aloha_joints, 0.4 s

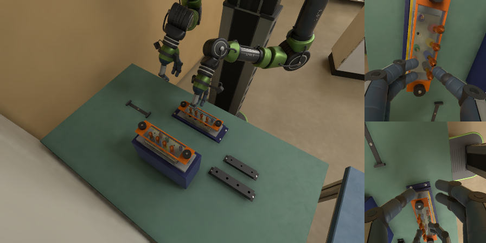R joints -25 -18 140 -20 -88 -153, 359 -133 172, -1 0 -100, -99 13 0, 30, tips 0 -24 146, 12 23 146, -12 23 147. L joints -45 -14 123 -38 -74 -132, 393 27 114, 20 1 -98, 98 6 20, 21, tips 0 20 147, 12 -18 146, -12 -18 147. Torso joints 731. Base. Camera 825 255 763, -43 -31 -85, -56 83 -2
[-0.793, -0.243, 2.155, -0.662, -1.287, -2.308, 0.17, 0.000, 0.020, 0.147, 0.012, -0.018, 0.146, -0.012, -0.018, 0.147, -0.439, -0.310, 2.446, -0.357, -1.530, -2.667, 0.24, 0.000, -0.024, 0.146, 0.012, 0.023, 0.146, -0.012, 0.023, 0.147, 0.731, 0.000, 0.000, 0.000]

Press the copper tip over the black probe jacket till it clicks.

[-0.846, -0.200, 2.103, -0.689, -1.315, -2.264, 0.16, 0.000, 0.019, 0.146, 0.012, -0.019, 0.146, -0.012, -0.018, 0.147, -0.439, -0.310, 2.445, -0.357, -1.529, -2.666, 0.24, 0.000, -0.024, 0.146, 0.012, 0.024, 0.146, -0.012, 0.024, 0.147, 0.731, 0.000, 0.000, 0.000]
